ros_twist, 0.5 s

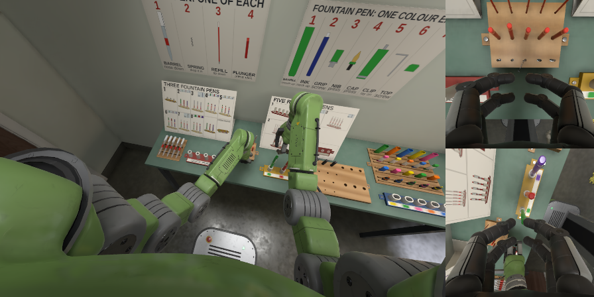R 537 -158 208, 0 0 -100, -97 -26 0, 11, tips 18 -14 147, 18 14 146, -18 13 146, -18 -14 146. L 536 18 35, 19 0 -98, -2 -100 0, 15, tips 19 15 131, 18 -15 131, -18 -15 131, -18 15 131. Base. Camera 101 14 842, 51 11 -86, 22 -98 0

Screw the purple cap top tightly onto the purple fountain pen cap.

right_twist: {linear: {x: 0.000, y: 0.000, z: 0.000}, angular: {x: 0.00, y: 0.00, z: 0.00}}
right_gripper: {position: 0.011}
right_thumb: {thumb_x: 0.000, thumb_y: 0.000, thumb_z: 0.000}
right_index: {index_x: 0.000, index_y: 0.000, index_z: 0.000}
right_middle: {middle_x: 0.000, middle_y: 0.000, middle_z: 0.000}
right_ring: {ring_x: 0.000, ring_y: 0.000, ring_z: 0.000}
left_twist: {linear: {x: 0.008, y: -0.001, z: -0.018}, angular: {x: 0.01, y: 0.13, z: -0.03}}
left_gripper: {position: 0.015}
left_thumb: {thumb_x: 0.000, thumb_y: 0.000, thumb_z: 0.000}
left_index: {index_x: 0.000, index_y: 0.000, index_z: 0.000}
left_middle: {middle_x: 0.000, middle_y: 0.000, middle_z: 0.000}
left_ring: {ring_x: 0.000, ring_y: 0.000, ring_z: 0.000}
cmd_vel: {linear: {x: 0.000, y: 0.000}, angular: {z: 0.000}}
